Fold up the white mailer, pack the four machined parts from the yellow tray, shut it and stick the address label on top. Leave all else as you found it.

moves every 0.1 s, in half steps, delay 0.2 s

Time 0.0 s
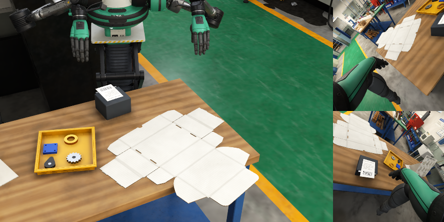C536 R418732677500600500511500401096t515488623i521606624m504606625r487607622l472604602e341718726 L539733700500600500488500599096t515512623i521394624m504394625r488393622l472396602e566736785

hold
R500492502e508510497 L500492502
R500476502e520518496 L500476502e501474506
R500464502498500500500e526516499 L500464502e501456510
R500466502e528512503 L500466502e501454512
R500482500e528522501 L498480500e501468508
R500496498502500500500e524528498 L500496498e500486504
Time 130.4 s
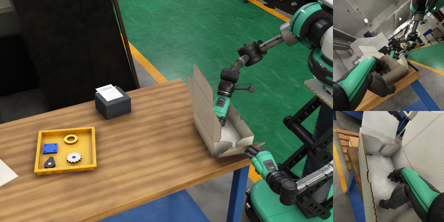C536 R561782610500600501455501410071t515508625i521595625m504593625r487596622l472597606e604747707 L586769547475568569523573436039t515478624i521425625m504422625r487422622l473420609e667750543

hold
hold
hold
L498500500
L500500500
hold
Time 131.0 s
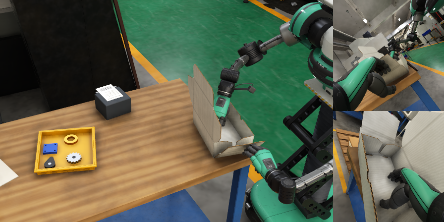C536 R561782610500600501455501410071t515508625i521595625m504593625r487596622l472597606e604747707 L586769547476568569523573436045t515483624i521423626m504423625r487422622l473420609e667750543

hold
hold
L491490509498504498500
L484480520496508498500
L480476524496510498500
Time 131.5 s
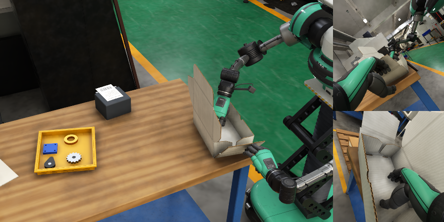C536 R561782610500600501455501410071t515508625i521595625m504593625r487596622l472597606e604747707 L586769547476568569523573436045t515483624i521423626m504423625r487422622l473420609e667750543

L480476524498508498500e484488498
L483478528506504501500m500499500
L485480532513502505500
L487482535517500504500
L487484535519500504500m500499501
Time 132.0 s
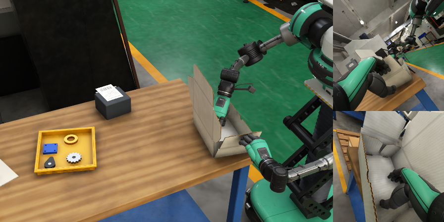C536 R561782610500600501455501410071t515508625i521595625m504593625r487596622l472597606e604747707 L582762554480568571518574435045t515484624i521423626m504423625r487422622l473420609e664748543

L486488538517500504500
L485492536512500503500
L486494538512500503500m500499500
L486496538510500501500
L486496540506500501500
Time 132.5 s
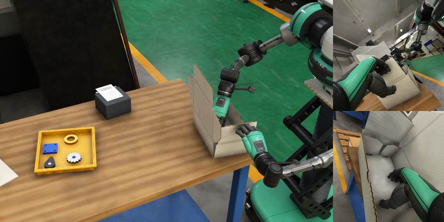C536 R561782610500600501455501410071t515508625i521595625m504593625r487596622l472597606e604747707 L580758564478556580515583446046t515484624i521423626m504423626r487422622l473420609e663752549

L484498540
L486512540494500497500i500498500m500501500
L487522535483500494500
L489520527475500492500
L490516521467500491500
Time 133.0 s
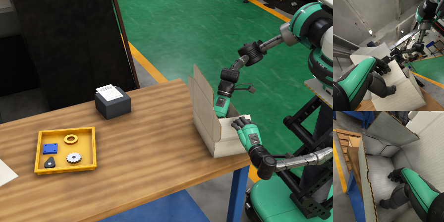C536 R561782610500600501455501410071t515508625i521595625m504593625r487596622l472597606e604747707 L577758574478556580515583446046t515484624i521423626m504422626r487422622l473420609e663756553

L492512517465500489500
L492512519465500489500i500501500m500502499
L492512519463500490500
L492514517463500490500
L492514517465500489500i500501500m500501500r500502500l500501500
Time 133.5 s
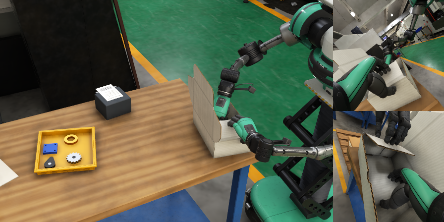C536 R561782610499600501455501410071t514507625i521595625m504593625r487596622l472597606e604747707 L576762578483579559521561424048t515486624i521423626m504422625r487422622l473420609e663754551

L491514515465500489500t500493500i500503500r500506500l500506500e490480485
L491516513465500489500t500491499i500504499
L493518513467500489500
L493520513467500489500
L493522513467500489500t501491500m500501500
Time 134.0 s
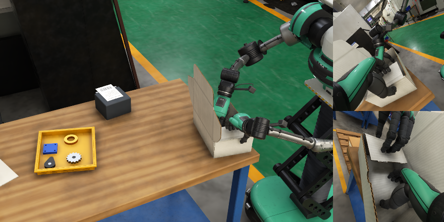C536 R561782610499600501455501411071t514507625i521595625m504593625r487596622l472597606e604747707 L575765580491595529526530408047t515486624i521425625m504423625r487427622l473425609e661750547

L493528513467502489500t501490499i500502500
L493532513469502491500t501491500i500500501
L493526509479500494500t501493499m500499500
Lt500494500i500498500
L496508504t500495500
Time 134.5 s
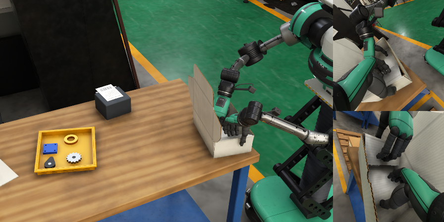C536 R561782610499600501455501411071t514507625i521595625m504593625r487596622l472597606e604747707 L575770581500600500527500404046t515487624i521427625m504424625r487428622l473426609e657746547

Lt500495500i500498500
Lt500494500i500499500
L496506500500502498500t501486499i500503500m500502500
L500508496499504492500t502478497i500508499m500504500
L501512492497506488500t502478497
L501516494497506490500t502478496i500510498m500506499r500502500l500502500
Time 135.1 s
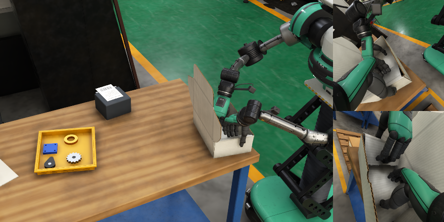C536 R561782610500600501455501411071t514508625i521595625m504593625r487596622l472597606e604747707 L575771581500600498526498404049t515488624i521425625m504423625r487428622l473426609e656745547

L500520500497504494500t502480496i500511498m500507499r500503500l500503500
L500520500496502496500t502481496i500512498r500504500l500504500
L500518500496500496500t502480495i500510498m500504499r500504500l500503500
L498516500496500496500t502479495i500509498m500503499r500504500l500503500
L498518500t502478494i500508498m500504499r500503500l500503500
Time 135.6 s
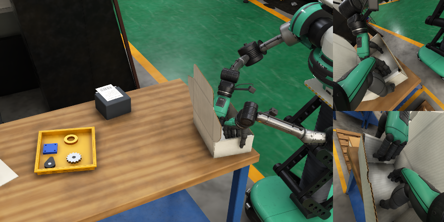C536 R561782610499600501455501411071t514507625i521595625m504593625r487596622l472597606e604747707 L576774579506600494523493403029t515477623i521434624m504431624r488430622l472429609e654744547

L498516502t502479494i500508498r500503500l500503500
L498516500t502478494i500509498m500504500l500503500
L498518500500502498500t502477493i500510498r500502500
L498520500t502475492i499512497m500504500r500502500l500502500
L498520498t502474491i499513496m500504499l500502500
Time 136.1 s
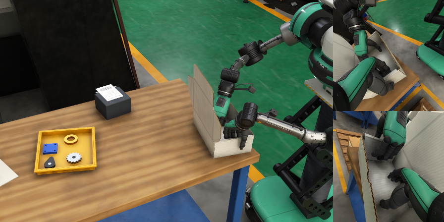C536 R561782610499600501455501411071t514508625i521595625m504593625r487596622l472597606e604747707 L576775578507599492523490403020t515472623i521437623m504435623r488435622l472433609e654744547

L500520496t503472490i499512496
Lt503471489i500513496
Lt503471489m501505499r500505498
Lt503470488i500514496m501505498
Lt503469487i499515495m501506498
hold
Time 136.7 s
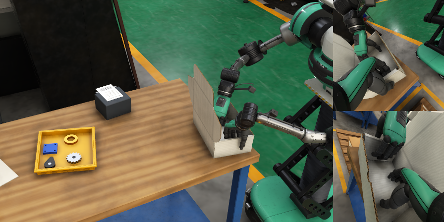C536 R561782610499600501455501411071t514508625i521595625m504593625r487596622l472597606e604747707 L576775577506599492523490403019t515471623i521437624m504436624r487437622l472436609e655744547

Lt504467486i499516495
hold
Lt504466484i500517494m500507497r501505499
L500520496504500498500t504465484
L499520494506498499500t504464483i499518493
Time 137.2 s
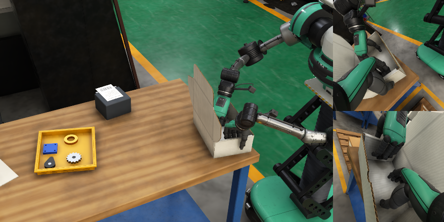C536 R561782610499600501455501411071t514508625i521595625m504593625r487596622l472597606e604747707 L576775577506599492523490403019t516470623i520437624m504436624r487438621l472436609e655744547

L500518496508498499500
L500518496508500499500t504463482i499519493m500507497r500504498
L499518494510500501500
L499518494512498501500
L499518494514498501500t505465483i500520492m501508497r501507498
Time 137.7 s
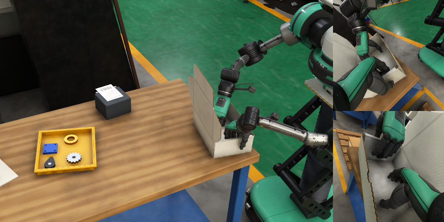C536 R561782610499600501455501411071t514508625i521595625m504593625r487596622l472597606e604747707 L577775577505600498523497403016t515468622i520437624m504436623r487438622l472436609e656745547

L498518496516500500500
L498516498516500502500t505470485r501506498
L498514500518500502500t505471485i500520492m500508498l500503500
L498514496518498502500t505472486r500504499l500504500
L499514494518498502500i498521491
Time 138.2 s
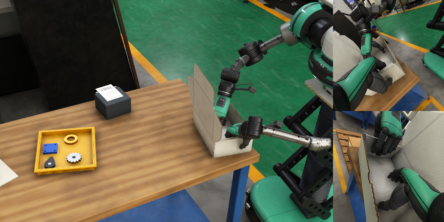C536 R561782610499600501455500411078t515502625i521595625m504594624r487596622l472597606e604747708 L577776575502599510524509403003t515459620i520441623m505441622r488441620l472436609e659747546

L502514496512500501500
L502514498506502499500i490522489m500508496r501505498
L500514500496502496500r501506498l501503499
L500514502485502493500
L496512504479502492500
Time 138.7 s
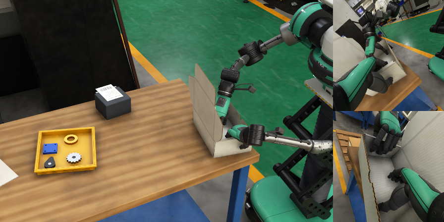C536 R561782610499600500455500411083t516497624i521595625m504595624r487596622l472597606e604747708 L577776575499598522524521405003t517458620i526441624m504441623r488441621l472439610e660748546

L496514502479502492500t504474487i497524489m501510496l503502499
L496514500485500495500
hold
Lt505472486l500499500
hold
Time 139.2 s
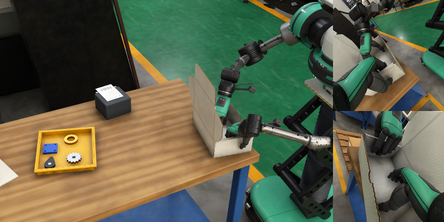C536 R562782610499600500455500411083t516498624i521596625m504595624r487596622l472597606e604747708 L577775575503600507523506403003t516459621i522441624m504441623r488442621l474441609e658746546

hold
hold
hold
hold
hold
Lt505473486m500509495r500506498l499500500
hold
hold
hold
hold
hold
hold
Lt505474487r501507497l500501500
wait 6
L494518497509502485500t504481492i498518492m501508496r501506498
L491522495518504474500t503489496i498514494m501506496r501505498
L491528495521504474500t502493498i498511495m501505497r501504499
L493532495520502478500t501494499i499509497m500503499r500502499
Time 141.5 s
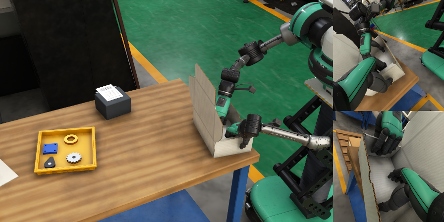C536 R562782610499600500455500411083t515498624i521596625m504595624r487596622l472597606e604747708 L577775575506599509523507403003t516460621i522441624m504442623r488443621l473441609e656745547

L495532492518500480500t499494499i500507498m500501501r500501500
L495530492516500480500t498495498i500506498m499500500l500499500
L495524494511500485500t498493498i500509497m500503499
L498526496505500487500t497494498m500503499
L497530494503500486500t499491497i501505499m500500502r500499500
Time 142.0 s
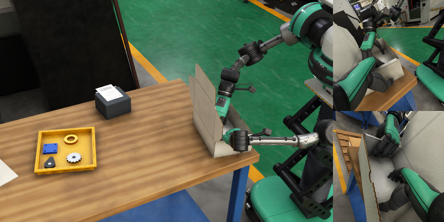C536 R562782610499600500455500411083t516498624i521596625m504595624r487596622l472597606e604747708 L577779576525593526523520405005t518462623i520442624m505442623r488444621l473441609e647741553

L497534494504500483500
Lt499492498
hold
Lt498493498
hold
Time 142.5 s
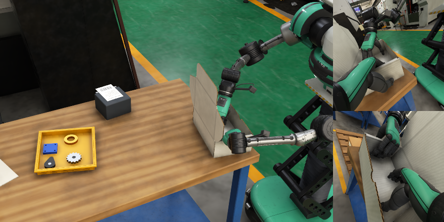C536 R562782610499600500455500411082t515498624i521595625m503596624r487596622l472597606e604747708 L576779575526593527521522405005t518462622i521442625m504442624r488443621l473440609e645739554

Lt498495498i500504499
L500526496t499498500i500501500
L498520496t500501500i500499500m500499500
L498514496t500501500i500499500m500498500r500498500l500498500
L498508496503496486500t500502500i500498500m500497500r500497500l500497500
L500500498499496494500t500502500i500497500m500497500r500496500l500497500
L502490500496496504500t499506500i500494500m500494500r500492500l500493500
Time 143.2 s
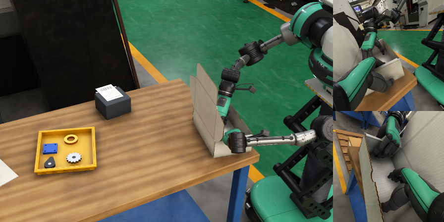C536 R562782610499600500455499411084t515497624i521595625m503596624r487596622l472597606e604747708 L576779575527592527522521405008t518464623i521440625m504441624r488442621l473439609e645739554

L502482502493498513500t498510501i500491500m500491501r500489501l500489500
L502478502492498517500t498510501m500492501
L500482502490496523500t498508501m500494501r500494501
L500488500491496527500i500498500
L500492500491496531500t499502500e548520473
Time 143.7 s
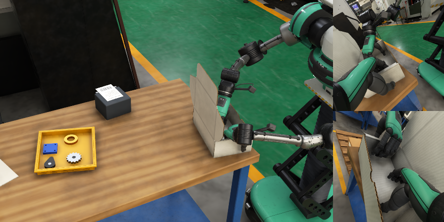C536 R562782610499600499455499410084t516496624i522594626m504595624r487596622l472597606e604747708 L577775576517596521522517404026t517473624i521431625m504432625r488431621l473428609e651743550

L500494500491494531500t499501500
L502494502491494531500
L500492500491496529500
L498496500494498519500
hold
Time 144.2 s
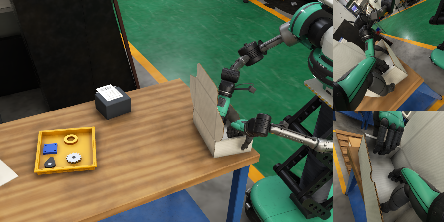C536 R562782610499600499455499410084t516496624i522594626m504595624r487596622l472597606e604747708 L577772576488599512522514403033t515477624i521429625m504429625r488429622l473427609e664749544

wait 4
L496504498
hold
hold
R499516508t500513501i499493500m500496501r500489500l500491503 L496504496t500495500i500504500m500505500r500505500l500505501
R497498508t500519501i499490500m500494501
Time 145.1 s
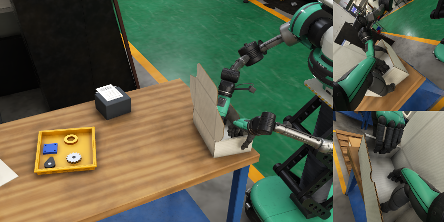C536 R562782610499600499455499410084t516496624i522594626m504595624r487596622l472597606e604747708 L577771576480597509522513403033t515477624i521429625m504429625r488429622l473427609e668750543

R495480509t500524500i499486500m500491501 Lm500505500r500505500l500505500
R497458506t500518499 Lt500496500i500504500m500505500r500505500l500505500
R500430504t500514498i500491500m500492500r500495500l500494500e480470498 Lt500496500i500504500m500505500r500505500l500505500
R500414502500498500500t499497500i500499500m500498500r500498500l500497500 Li500504500m500505500r500505500l500505500
R500442502t499497501i500495500m500494500r500493500l500493500 Lt500496500i500504500m500506500r500505500l500505500
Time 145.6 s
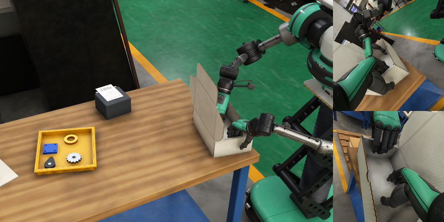C536 R561778612501600501455501410051t516519624i521582625m504588625r487586622l472588609e603746709 L576772575480598509522513403023t515472624i521434625m504435626r488435622l473433609e668750543

R500482500i500496500m500491500l500495500 Lt500496500i500504500m500505500r500505500l500505500
Rt500502500i500497500m500499500r500494500l500494500 Li500504500m500506500r500505500l500505500
R500500500t500500499i500499500m500499500r500499500l500499500 L500500500t500496500i500504500m500500499r500505500l500505500
Ri500499500m500496500r500497500l500497500 Lt499496500i500504500r500505500l500505500
R503478508498494502500t500504499i500497499m500496499 L502500502t499501500i500504500r500501500l500505500
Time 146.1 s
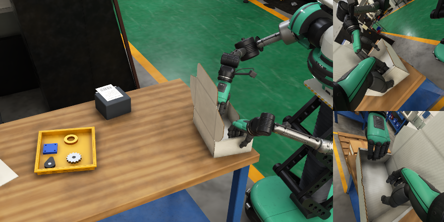C536 R561766612500600501456501410043t515519625i521575626m504579625r488578622l472579609e600741708 L576772576480598509522513403010t516466624i521440625m504443626r488443622l473441609e668750543

R504448516498484504500t500498501i500499500m500499500r500499500l500499500 L502500504i500505500m500499500r500500499l500501500
R500446524497476506500t500500501m500497500r500499500l500499500 Lt500494498i500501499m500501500r500502499l500501500
R499466530495470507500t500503500i500498500m500498500 Lt501485496i499503498m500502499r500502499
R499484532495468507500t500499500i501500500m500497500 Lt502479493i499505497m500504498
R499492532495468507500t500499500 Li499508497r500503499l500501499
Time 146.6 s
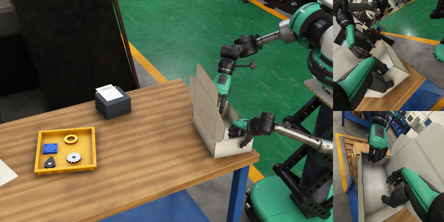C536 R561758615497600500466499406041t515520625i521574625m504577625r488576622l472577609e599738711 L577771576480598509522513403009t515468625i521445626m504442625r488445622l473445610e668750543

R499496532493468507500m500499500 Lt502484494m500503499l501502499
R499498532493468507500i500501500 Lt501485495i500510497
R499500530495468509500
R497502530495468509500 Lr501503499
R499504532495468507500 Ll500501500
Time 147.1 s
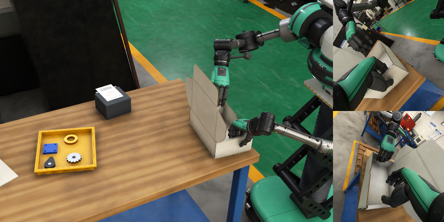C536 R561755623492599492496491400039t515520625i521574625m504574625r488575622l472576609e601737720 L577772576480598509521513403005t516463624i521443625m504443624r487445622l473445609e668750543

R499506532495468507500
R499520530495470507500
R498538524497476506500
R499548514498484504500
R501552506
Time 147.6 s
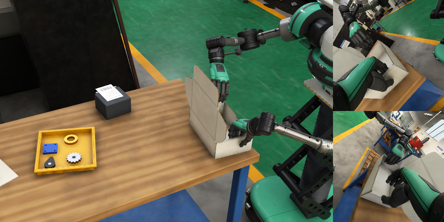C536 R560757631488598484526487404040t515520625i521574625m504574625r488575622l472576609e604737725 L577772576480598509522513403005t516463624i522443626m504444624r488446622l473446609e668750543

R500552500
R500552500
R502536500
hold
R500502500
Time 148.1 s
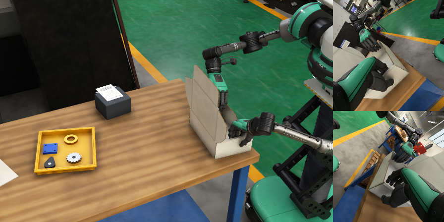C536 R560771633488598482533487406040t515520625i521574625m504574625r488575622l472576609e607741726 L577772576480598509522513403005t516463624i522443626m504444624r488446622l473446609e668750543

hold
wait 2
L502500500
R502496500 L504498502
R504496500
L502498500
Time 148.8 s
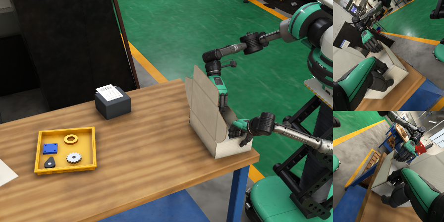C536 R560773633488598482533487406040t515520625i521574625m504574625r488575622l472576609e608742726 L577772576480598509522513403005t516463624i522443626m504444624r488446622l473446609e668750543

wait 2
Rt500502500i500499500m500499500r500498500l500499500
Rt500505500i500495500m500495500r500494500l500495500 Lt499485495i499510496
Rt500505500l500495500
Rt500505500i500495500m500495500r500494499l500495500
Rt500505500i500495500m500495500r500494499l500495500
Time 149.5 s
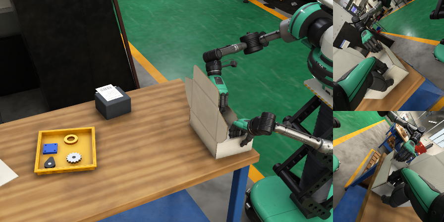C536 R560772633488598482533487406037t515521625i521573625m504573625r488573622l472575609e608742726 L577771576480598509522513403005t516463624i522443626m504444624r488446622l473446609e668750543

Rt500504500i500495500m500495500r500494500l500495500
Rt500505500i500495500m500495500l500495500
Rt500505500i500495500m500495500r500496500l501495500
Rt500505500i500495500m500495500r500495500l501495500
Rt500505500i500495500m500495500r500495500l500495500
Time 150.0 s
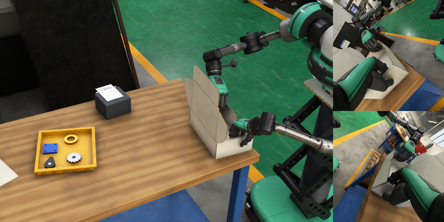C536 R560772633488598482533487406023t515528625i521565625m504566625r488565622l472568609e608742726 L577771576480598509522513403005t516464624i521443625m504444624r488446622l473446609e668750543

Rt500505500i500495500m500495500r500495500l500495500
Rt500500499i500495500m500495500r500495500l500495500
Rt500499499i500495500m500495500r500495500l500495500
Ri500494500m500495500r500499500l500498500
Ri500494500m500495500l500501500
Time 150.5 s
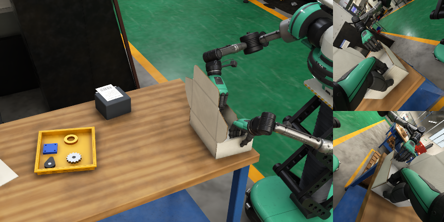C536 R560772633488598482533487406009t515533625i521557626m504557625r487558622l472559609e608742726 L577771576480598509522513403005t516464624i521443625m504444624r488446622l473446609e668750543

Rt500506499i500498499m500499499r500498499l500499500
Rt501513497i499496497m500499498
Rt502519494i499493495m500497497
Ri499493495r501497499l501498499
Rt502518494i499491496m501494498
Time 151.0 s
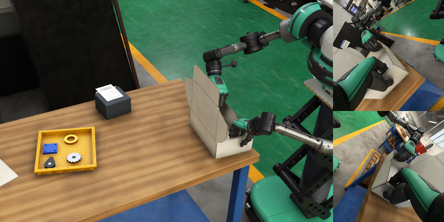C536 R560772633488598482533487406006t515532624i521553626m504554625r487555622l472557610e608742726 L577771576480598509522513403005t516463624i521443625m504444624r488446622l473446609e668750543

Rt502517495
hold
Rl500499500
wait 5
Lt499485495r500503498l501500500
hold
L502498500
R500490500 L502490500
R500480500 L500480500
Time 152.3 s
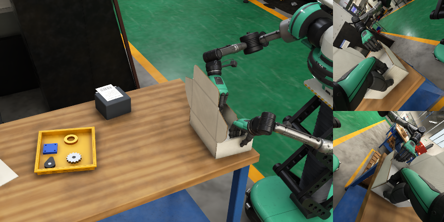C536 R560772633488598482533487407005t515534624i520553625m505554625r488556622l472558609e608742726 L577771576480598509522513403005t515463624i521443625m504444624r488446621l473446609e668750543

R506464499 L504464500500502500500
R514450499498502500500 L512450497
R518442498l501498499 L516442496
R520442498500502500500 L516442496500502500500
R518442498500504500500e491478507 L514442497
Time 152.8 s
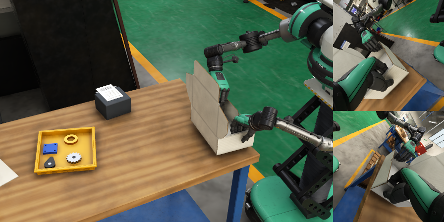C536 R561767633488598482533487406005t515534624i520553625m505554625r488556622l472558609e607740726 L578766576480598509521513403005t515463624i521443625m504444624r488446621l473446609e667748541

R518442498e491478507 L514444497500502500500
R518444498500502498500 L516444496500502500500
R518444498500502498500 L516444494500502500500
R514458499 L510460497
L504482498
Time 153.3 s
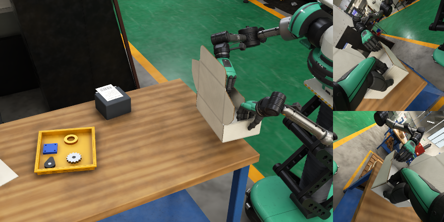C536 R567750632487598482531487406005t515534624i520553625m505554626r488556622l472557609e604735728 L582749575480598509519513403005t515463624i521443625m504444624r487446621l473446609e666744538

hold
L500500500
Lt498486495i499511495l499501499
B500498501
B499493504
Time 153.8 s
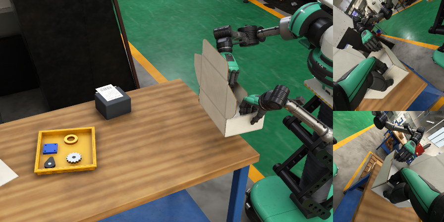C536 R568745632488598482531487406005t515534624i520553625m505554626r488556622l472557609e603734727 L584744575481598509519513403005t515463624i521443625m504444624r487446621l473445609e665742537

B498486508
Ri500492497l500499500 B498479512
Lt499486495i499511496l501501500 B498472516
B497466520
B497461523
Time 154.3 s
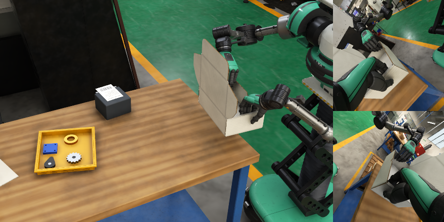C536 R568745634488598482533487406005t515534624i521553625m505554626r488556622l472557609e600734731 L584744577480598509521513403005t515463624i521443625m504444624r487446621l472446609e666742542

B497456525
B496452528
B496448531
B496445532
B496442533
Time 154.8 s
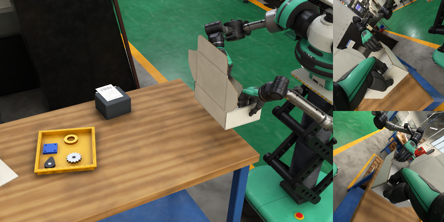C536 R563745645490598481541487410005t515534624i521554625m505554626r488556622l472558609e587734744 L584744590480598507529513405005t515463624i521443625m504444624r487446621l473446609e669742562

B496441534
B496440535
B496440535
R500498500 B496441535
Lr501503499l502501500 B496443533
